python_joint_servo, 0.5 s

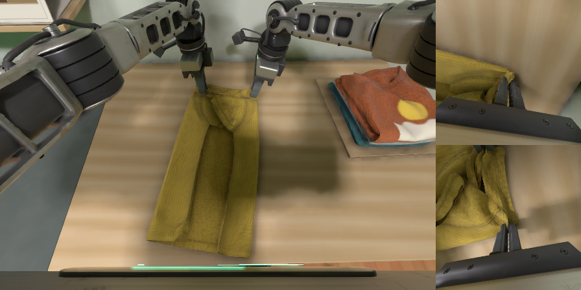R joints 82 16 -104 52 -76 68 -48, 566 -106 816, -2 16 -99, 99 -15 -5, 5. L joints 74 -5 -75 20 -101 81 105, 582 44 817, -8 -15 -99, 99 -15 -6, 6. Torso joints 397. Base. Head 0 58. Camera 108 0 1255, 53 0 -85, 0 -100 0
right.servo_j([1.437, 0.282, -1.823, 0.908, -1.335, 1.190, -0.842])
right.gripper.move(0.005)
left.servo_j([1.296, -0.087, -1.314, 0.357, -1.757, 1.422, 1.833])
left.gripper.move(0.006)
torso.move(0.397)
base.move(0.000, 0.000, 0.000)
head.move(-0.001, 1.011)

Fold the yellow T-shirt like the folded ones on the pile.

right.servo_j([1.584, 0.413, -1.868, 1.260, -1.466, 1.131, -0.600])
right.gripper.move(0.004)
left.servo_j([1.303, 0.208, -1.334, 1.004, -1.825, 1.417, 2.177])
left.gripper.move(0.005)
